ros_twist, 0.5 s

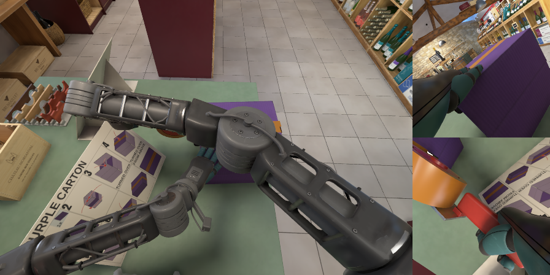R 707 21 273, 82 -39 -42, -39 16 -91, 0, tips 33 78 87, 20 98 125, 6 43 80, -7 21 69. L 419 -125 187, 23 -27 -94, -61 71 -35, 30, tips 55 -104 74, 27 -143 97, 5 -154 102, -18 -145 98. Base. Head -25 58. Camera 223 -29 752, 48 -22 -85, -42 -91 0

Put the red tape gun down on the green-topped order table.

right_twist: {linear: {x: -0.001, y: -0.002, z: -0.017}, angular: {x: 0.00, y: 0.00, z: 0.00}}
right_gripper: {position: 0.000}
right_thumb: {thumb_x: 0.000, thumb_y: 0.000, thumb_z: 0.000}
right_index: {index_x: 0.000, index_y: 0.000, index_z: 0.000}
right_middle: {middle_x: 0.000, middle_y: 0.000, middle_z: 0.000}
right_ring: {ring_x: 0.000, ring_y: 0.000, ring_z: 0.000}
left_twist: {linear: {x: 0.000, y: 0.000, z: 0.000}, angular: {x: 0.00, y: 0.00, z: 0.00}}
left_gripper: {position: 0.014}
left_thumb: {thumb_x: 0.000, thumb_y: 0.000, thumb_z: 0.000}
left_index: {index_x: 0.000, index_y: 0.000, index_z: 0.000}
left_middle: {middle_x: -0.001, middle_y: 0.002, middle_z: -0.001}
left_ring: {ring_x: 0.000, ring_y: 0.000, ring_z: 0.000}
cmd_vel: {linear: {x: 0.000, y: 0.000}, angular: {z: 0.000}}
head: {pan: 0.00, tilt: 0.00}
